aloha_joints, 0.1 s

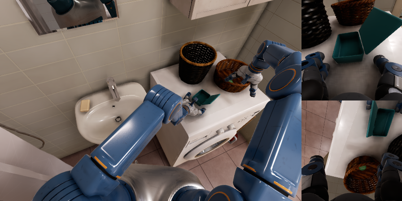R joints 22 57 -2 50 -15 65 -65, 595 -418 180, 3 4 -100, 68 73 5, 115, tips 0 -72 116, 15 71 117, -15 70 118. L joints -34 95 -17 77 -12 -48 89, 569 -222 23, 67 -63 -39, -71 -70 -8, 99, tips 0 58 116, 15 -66 117, -15 -62 118. Torso joints 304. Camera 52 6 777, 56 5 -82, 8 -100 0
[-0.589, 1.658, -0.290, 1.341, -0.206, -0.833, 1.552, 0.87, 0.000, 0.058, 0.116, 0.015, -0.066, 0.117, -0.015, -0.062, 0.118, 0.380, 0.998, -0.038, 0.867, -0.266, 1.138, -1.127, 1.00, 0.000, -0.072, 0.116, 0.015, 0.071, 0.117, -0.015, 0.070, 0.118, 0.304]

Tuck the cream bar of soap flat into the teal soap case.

[-0.585, 1.623, -0.291, 1.450, -0.210, -0.910, 1.536, 0.85, 0.000, 0.059, 0.116, 0.015, -0.061, 0.117, -0.015, -0.062, 0.117, 0.383, 1.008, -0.037, 0.843, -0.266, 1.149, -1.134, 1.00, 0.000, -0.071, 0.116, 0.015, 0.070, 0.117, -0.015, 0.070, 0.118, 0.304]
